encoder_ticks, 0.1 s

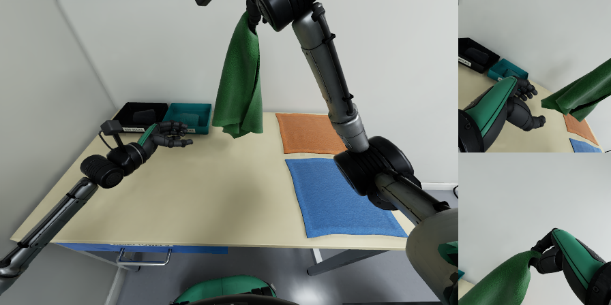R joints 64 22 -33 120 -2 -92 39, 573 -127 1263, 72 -10 -69, 68 -9 73, 0, tips 14 38 124, 22 52 126, 6 51 126, -13 48 122, -27 49 109. L joints 15 42 -25 120 40 -28 82, 514 62 1000, 24 -92 -30, -97 -25 -2, 50, tips 15 -14 125, 21 -79 125, 4 -79 125, -12 -80 121, -27 -82 110. Torso joints 275. Base. Head -8 42. Camera 122 -11 1329, 67 -10 -73, -14 -99 1
2775,2303,1673,3415,2022,1003,2497,0,14,38,124,22,52,126,6,51,126,-13,48,122,-27,49,109,2221,2527,1763,3415,2505,1725,2981,50,15,-14,125,21,-79,125,4,-79,125,-12,-80,121,-27,-82,110,275,0,0,2048,1958,2525

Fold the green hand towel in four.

2777,2303,1674,3415,2023,1002,2496,0,21,80,101,18,25,112,5,38,118,-13,47,122,-27,48,109,2170,2480,1775,3449,2416,1717,3026,50,15,-14,125,21,-79,125,4,-79,125,-12,-80,121,-27,-82,110,274,0,0,2048,1958,2525
